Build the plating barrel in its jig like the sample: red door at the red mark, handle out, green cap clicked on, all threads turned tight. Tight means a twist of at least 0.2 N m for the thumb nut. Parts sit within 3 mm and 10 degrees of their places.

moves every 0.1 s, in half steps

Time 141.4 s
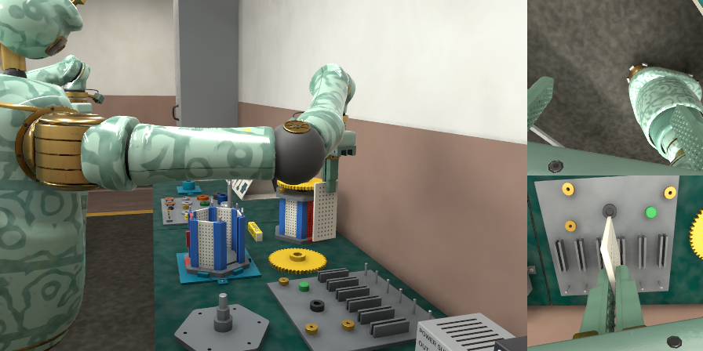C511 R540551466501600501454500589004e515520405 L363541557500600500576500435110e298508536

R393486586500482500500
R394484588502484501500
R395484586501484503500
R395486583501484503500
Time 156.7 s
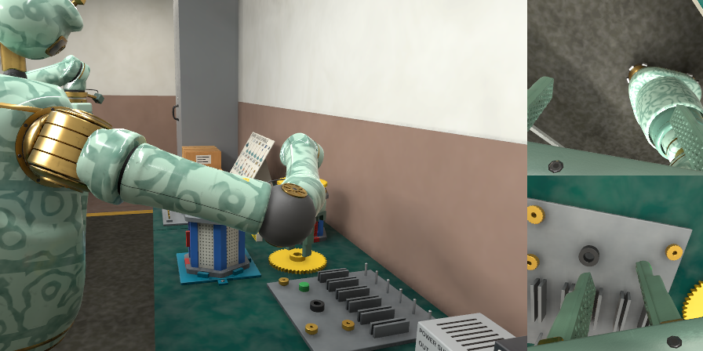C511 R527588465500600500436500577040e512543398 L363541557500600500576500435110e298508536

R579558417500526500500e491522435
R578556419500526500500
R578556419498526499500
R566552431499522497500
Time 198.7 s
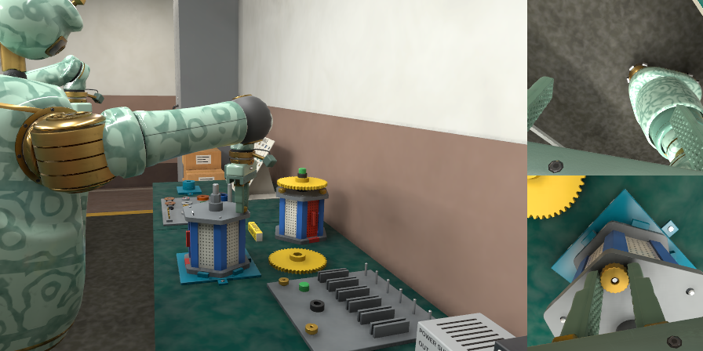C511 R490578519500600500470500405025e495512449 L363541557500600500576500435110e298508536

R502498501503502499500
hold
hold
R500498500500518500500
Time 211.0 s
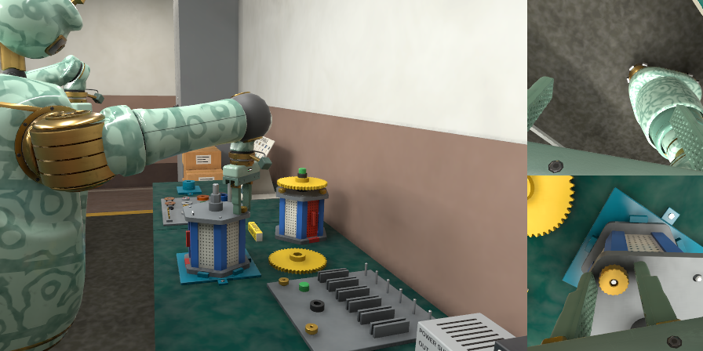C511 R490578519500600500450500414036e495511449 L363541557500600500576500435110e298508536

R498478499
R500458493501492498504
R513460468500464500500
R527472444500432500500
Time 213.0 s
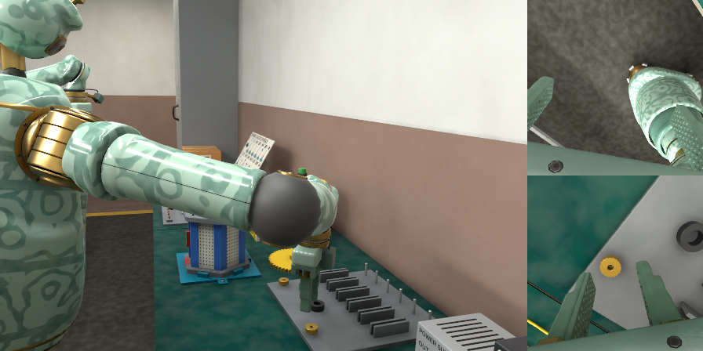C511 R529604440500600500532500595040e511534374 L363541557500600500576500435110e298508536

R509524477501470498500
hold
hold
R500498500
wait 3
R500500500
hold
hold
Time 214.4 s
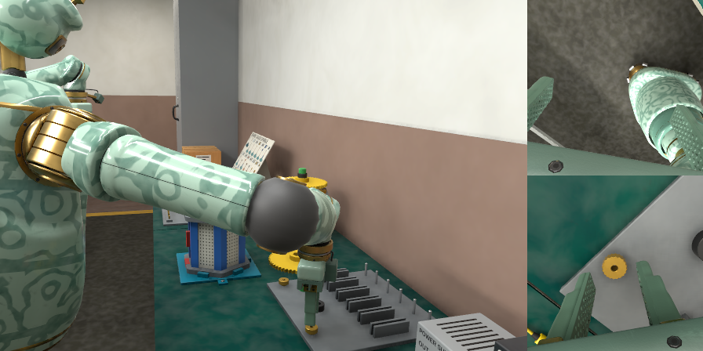C511 R530610438501600499524501597040e510535373 L363542557500600500576500435110e298508536

R500534500
R498532499
R498526499
R500514500
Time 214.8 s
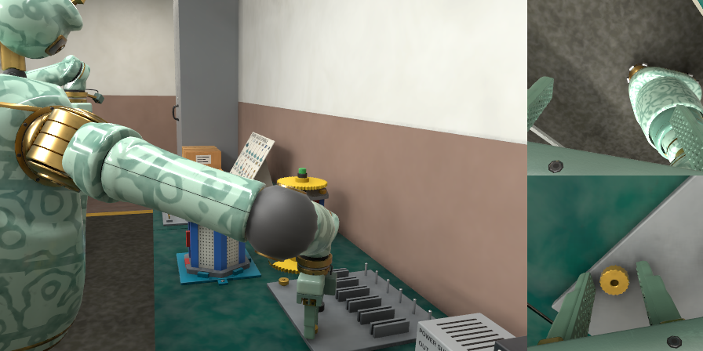C511 R530616438501600499524501597040e510538374 L363541557500600500576500435110e298508536

hold
hold
R498498499500500500460
hold
hold
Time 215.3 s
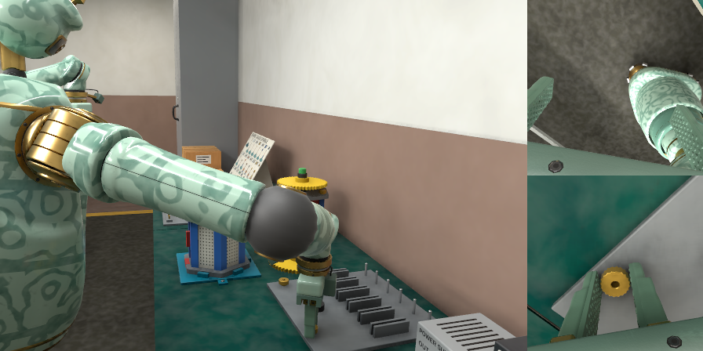C511 R530616438501600499524501597025e510538374 L363541557500600500576500435110e298508536

hold
hold
hold
R499478502500498500500
R493454507500492500500e506478499
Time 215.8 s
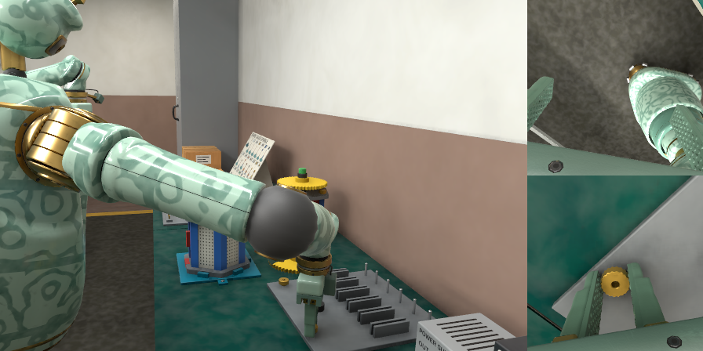C511 R530615438501600499523501597025e510538374 L363542557500600500576500435110e298508536

R470440529500468500500
R446434554499442502500
R430434572497424501500
R422438581500414500500
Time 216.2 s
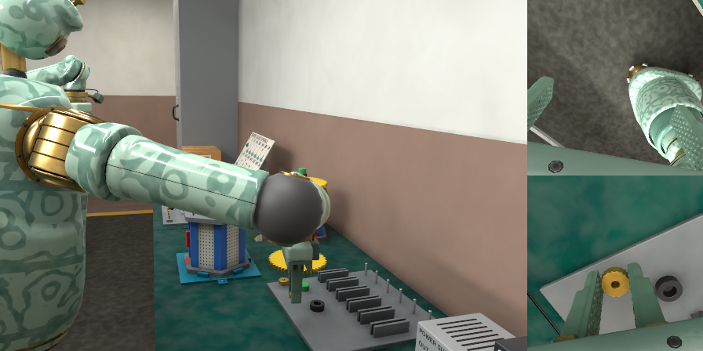C511 R520601449501600499485501599025e512535380 L363541557500600500576500435110e298508536

R421440583500412500500
R421440583500412500500
R419440582499412502500
R419442582499412502500
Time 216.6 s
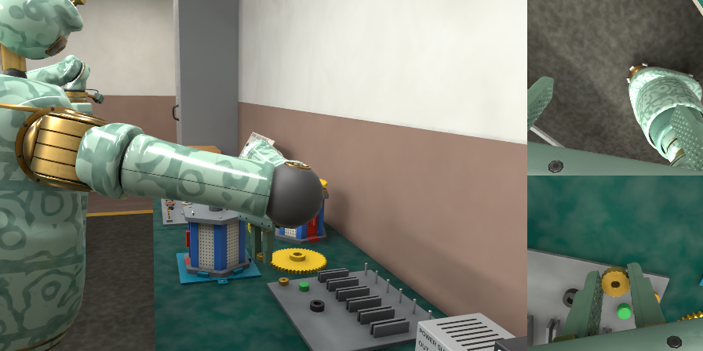C511 R503588468501600499426502567025e514534398 L363541557500600500576500435110e298508536

R422442581500414500500
R420440580502414501500
R419440582502414501500
R419442582500412500500
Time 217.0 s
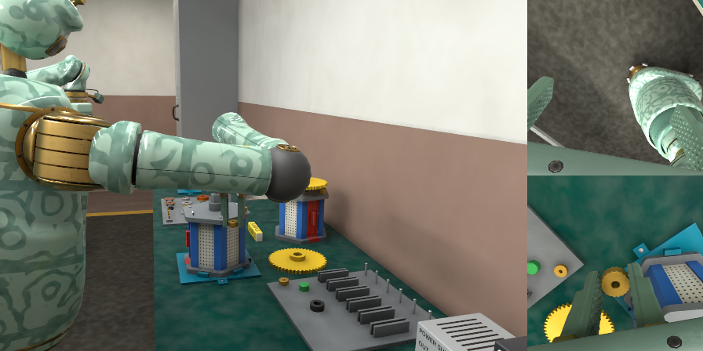C511 R485575486501600500400501507025e511531421 L363541557500600500576500435110e298508536

R419442582500412500500
R418444583502412501500
R419446582502412501500
R422448581502412501500
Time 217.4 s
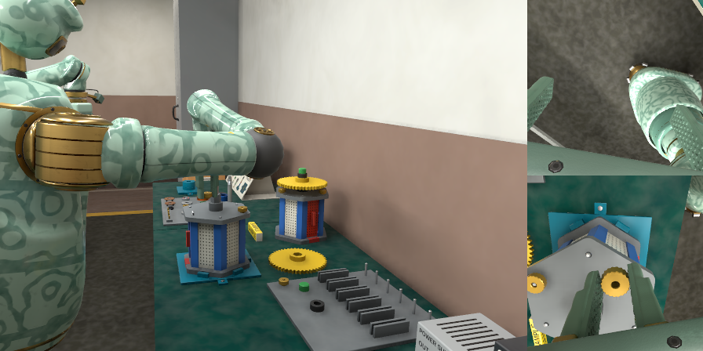C511 R467563505500600500418500442025e499526444 L363541557500600500576500435110e298508536

R430454572503422499500
R439460561503436499500
R458472542500456500500
R475484525500472500500
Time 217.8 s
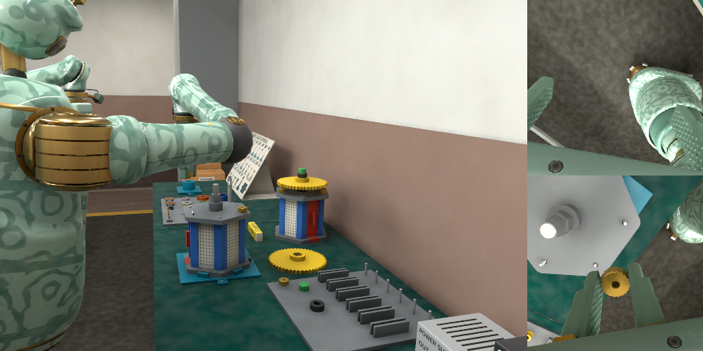C511 R454555519500600499456500410025e485523459 L363542557500600500576500435110e298508536

R491492511503488499500
hold
hold
hold
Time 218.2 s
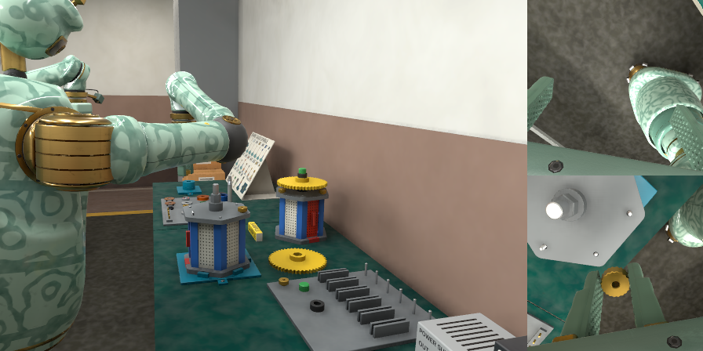C511 R453554520500600501461501408025e484523460 L363542557500600500576500435110e298508536

hold
R501500498
hold
R501498498
R501498498
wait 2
B501500500
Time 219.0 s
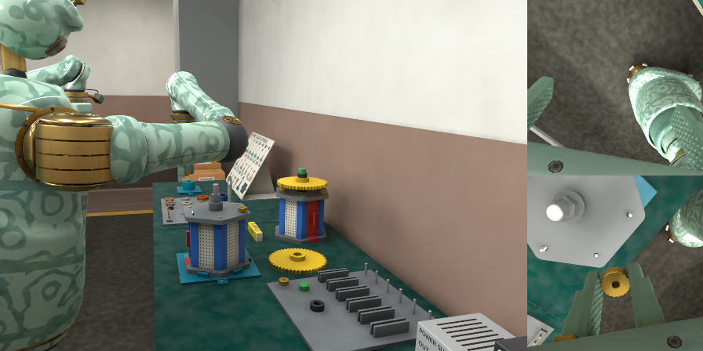C511 R453554520500600501461501408025e484523460 L363542557500600500576500435110e298508536

B504498503
B508495506
B512493509
B516491512
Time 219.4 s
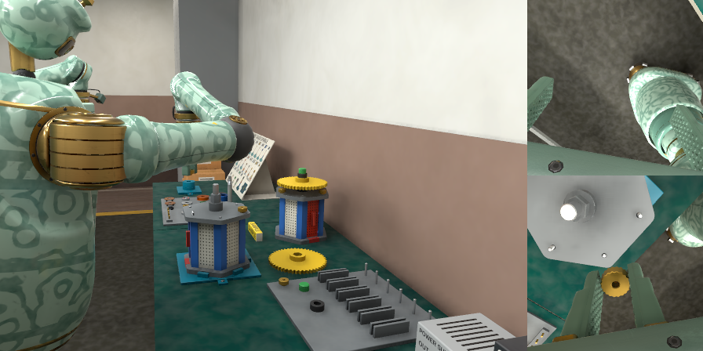C511 R456554523500600501463501407025e487523463 L365541558500600500578500437110e299508536

B520489515
B522488516
B523488517
B524488518
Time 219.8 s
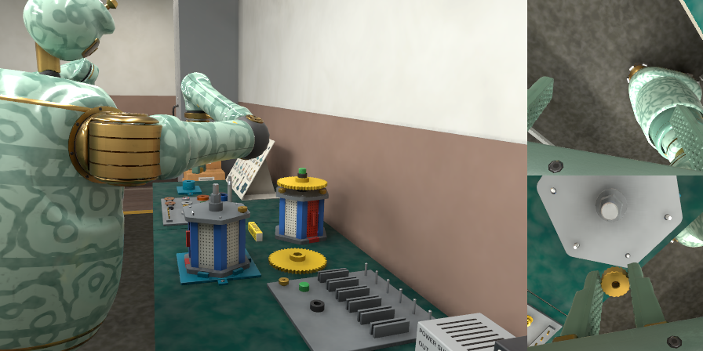C511 R461554531500600501467501406025e494523472 L368541561500600500581500441110e304508536

B523487518
B522488516
B520489515
B517490513
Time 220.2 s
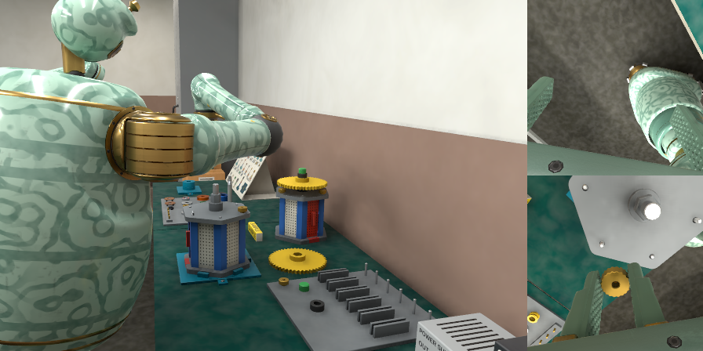C511 R465554539500600501472501404025e502523482 L371542565500600500584500445110e308508536

B514492510
B510495507
B505498504
hold
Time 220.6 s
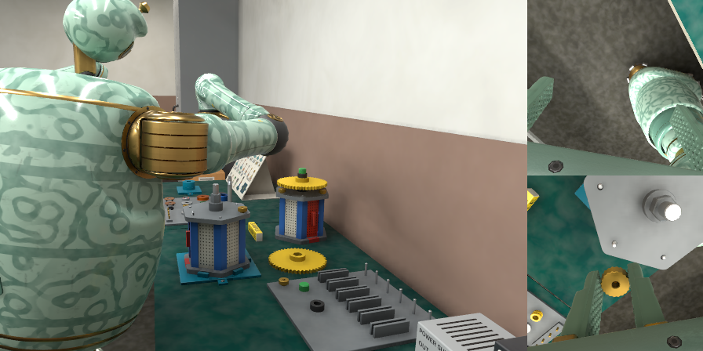C511 R467554542500600501474501404025e505523487 L372542566500600500584500446110e310508536

hold
hold
hold
hold
hold
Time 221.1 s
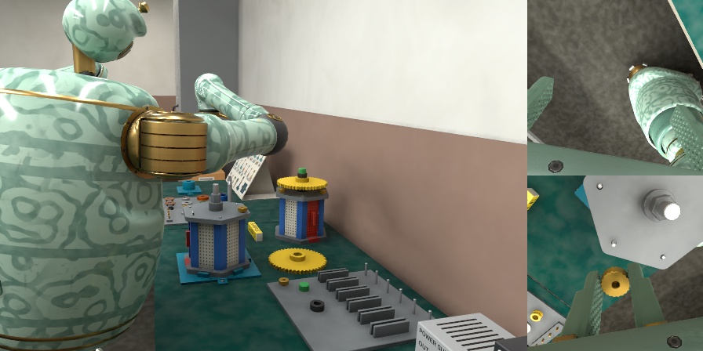C511 R466554542500600501474501404025e505523487 L372542566500600500584500446110e310508536

R503524499
R507550500
R506566499
R501566498
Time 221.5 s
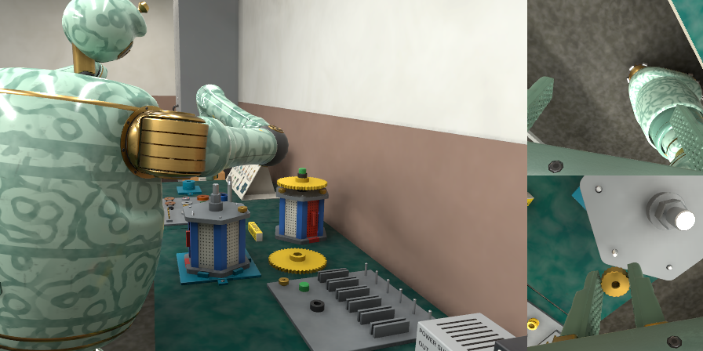C511 R467564542500600500474500404025e505531486 L372542566500600500584500446110e310508536

R498550499
R498530499
R498512499
hold
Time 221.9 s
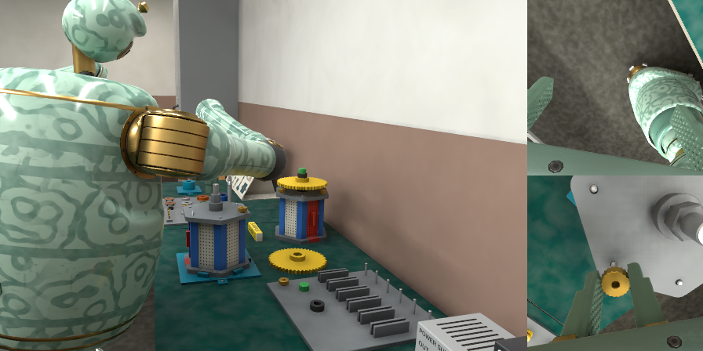C511 R467572542501600500474501404025e505538485 L372542566500600500584500446110e310508536

hold
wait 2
R501504498
R502510501499500502500
R502514501
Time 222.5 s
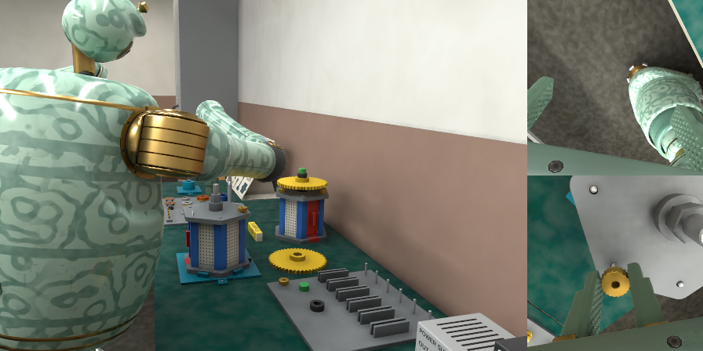C511 R467573542500600500474500404025e504538485 L372542566500600500584500446110e310508536

R500516500
R500516500
R500514500
R500514500
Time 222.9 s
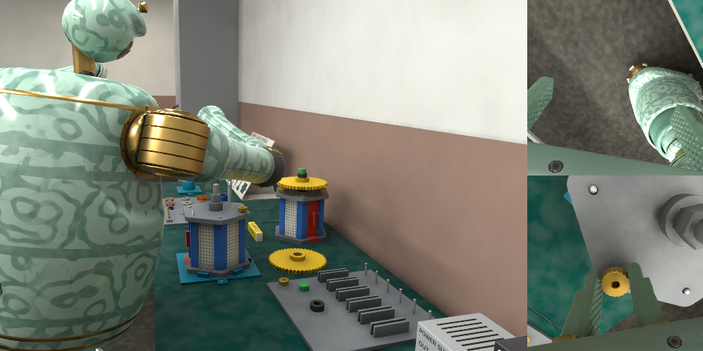C511 R468576542500600500474500404025e504541484 L372542566500600500584500446110e310508536

R499512497
hold
hold
R501502498500548500500
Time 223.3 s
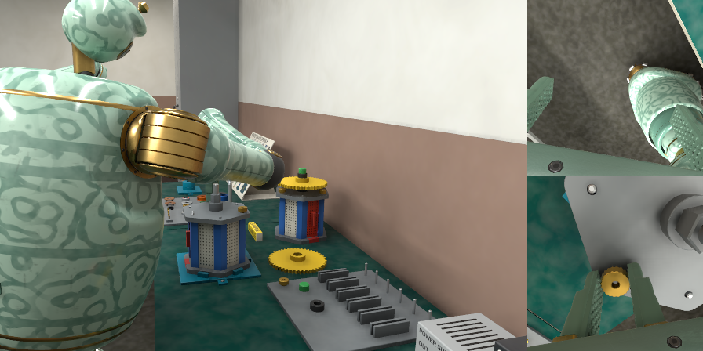C511 R467578542500600500474500404025e504543484 L372542566500600500584500446110e310508536

R499500497500598500500
R499500497500616500500e513472501
R499500497500618500500
R499500497500618500500
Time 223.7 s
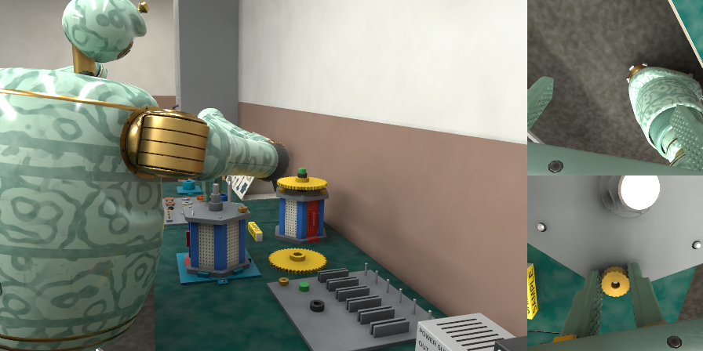C511 R467578542500600500412500453025e507536484 L372542566500600500584500446110e310508536

R498500499500616500500
R498500499498616499500
R498500499498616499500
R500500500501616498500
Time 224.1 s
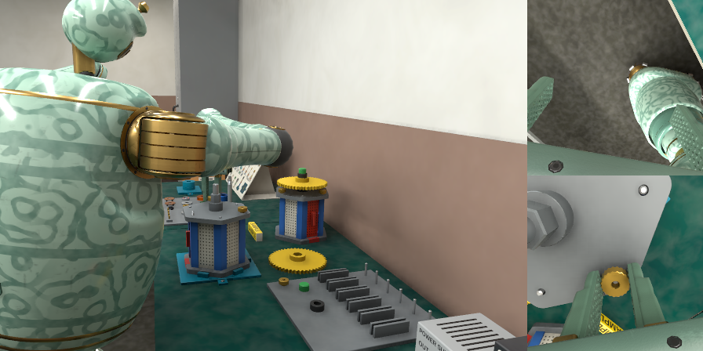C511 R467577542500600500408500538025e508528484 L372541566500600500584500446110e310508536

R500500500501618498500
R500500500500618500500
R499500502500616500500
R499500502500616500500
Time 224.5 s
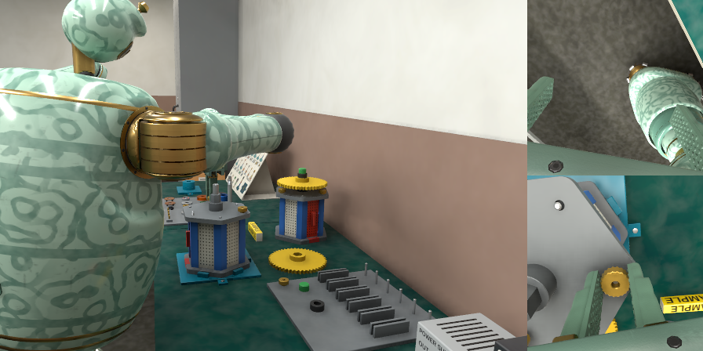C511 R467577543500600500472500596025e508521485 L372541566500600500584500446110e310508536

R499500502500616500500
R502500501500616500500
R502500501500616500500
R502500501500616500500
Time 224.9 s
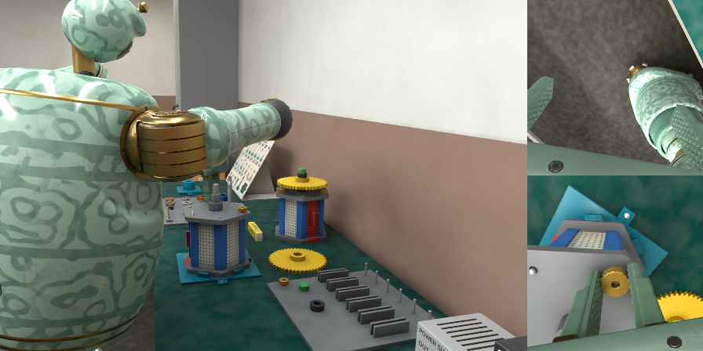C511 R466577543500600500557500582025e507513485 L372541566500600500584500446110e310508536

R502500501501616498500
R502500501501616498500
R502500501500616500500
R503500499500618500500
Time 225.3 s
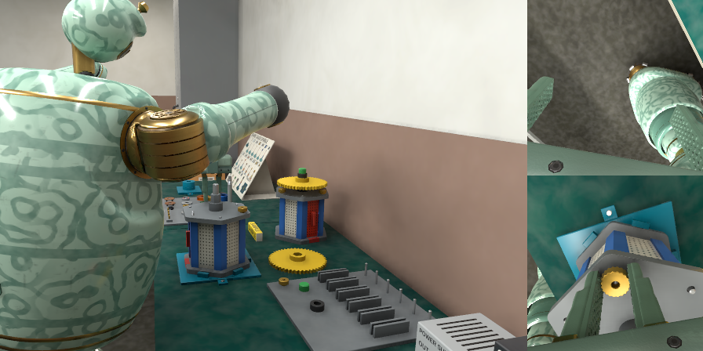C511 R466577543499600500600501508025e505506485 L372541566500600500584500446110e310508536

R503498499501618498500
R503498499501616498500
R503498499500616500500
R503498499500616500500e487476499
